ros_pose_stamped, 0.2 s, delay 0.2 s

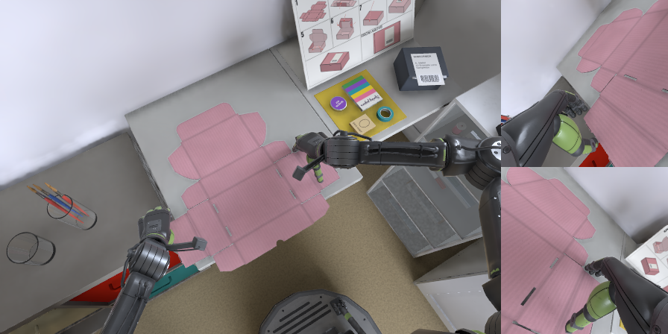R 540 -191 27, -14 -4 -99, 99 0 -14, 96, tips 15 -12 123, 21 106 124, 4 105 126, -13 107 122, -28 104 102. L 561 229 19, 1 5 -100, -96 27 1, 56, tips 15 -12 124, 21 -82 125, 4 -82 125, -12 -83 122, -27 -85 109. Base. Camera 286 116 903, 34 -17 -92, -49 -87 -2
right_pose: {position: {x: 0.5404, y: -0.1907, z: 0.0267}, orientation: {x: -0.705, y: -0.705, z: 0.064, w: 0.034}}
right_gripper: {position: 0.0960}
right_thumb: {thumb_x: 0.0150, thumb_y: -0.0121, thumb_z: 0.1230}
right_index: {index_x: 0.0210, index_y: 0.1059, index_z: 0.1241}
right_middle: {middle_x: 0.0041, middle_y: 0.1045, middle_z: 0.1261}
right_ring: {ring_x: -0.0125, ring_y: 0.1067, ring_z: 0.1216}
right_little: {little_x: -0.0282, little_y: 0.1044, little_z: 0.1022}
left_pose: {position: {x: 0.5609, y: 0.2294, z: 0.0191}, orientation: {x: -0.603, y: 0.797, z: 0.016, w: 0.016}}
left_gripper: {position: 0.0557}
left_thumb: {thumb_x: 0.0153, thumb_y: -0.0115, thumb_z: 0.1243}
left_index: {index_x: 0.0209, index_y: -0.0821, index_z: 0.1254}
left_middle: {middle_x: 0.0041, middle_y: -0.0823, middle_z: 0.1253}
left_ring: {ring_x: -0.0124, ring_y: -0.0831, ring_z: 0.1216}
left_little: {little_x: -0.0272, little_y: -0.0851, little_z: 0.1089}
base: {forward: 0.0000, left: 0.0000, turn_left: 0.000}

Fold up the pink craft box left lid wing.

right_pose: {position: {x: 0.5231, y: -0.1379, z: 0.0475}, orientation: {x: -0.670, y: -0.740, z: 0.048, w: 0.031}}
right_thumb: {thumb_x: 0.0149, thumb_y: -0.0120, thumb_z: 0.1231}
right_index: {index_x: 0.0211, index_y: 0.1056, index_z: 0.1243}
right_middle: {middle_x: 0.0041, middle_y: 0.1057, middle_z: 0.1251}
right_ring: {ring_x: -0.0126, ring_y: 0.1067, ring_z: 0.1216}
right_little: {little_x: -0.0282, little_y: 0.1043, little_z: 0.1022}
left_pose: {position: {x: 0.5826, y: 0.2280, z: 0.0487}, orientation: {x: -0.668, y: 0.738, z: -0.039, w: -0.085}}
left_gripper: {position: 0.0383}
left_thumb: {thumb_x: 0.0159, thumb_y: -0.0274, thumb_z: 0.1230}
left_index: {index_x: 0.0209, index_y: -0.0754, index_z: 0.1249}
left_middle: {middle_x: 0.0041, middle_y: -0.0714, middle_z: 0.1253}
left_ring: {ring_x: -0.0124, ring_y: -0.0721, ring_z: 0.1217}
left_little: {little_x: -0.0272, little_y: -0.0738, little_z: 0.1090}
base: {forward: 0.0002, left: 0.0000, turn_left: 0.000}
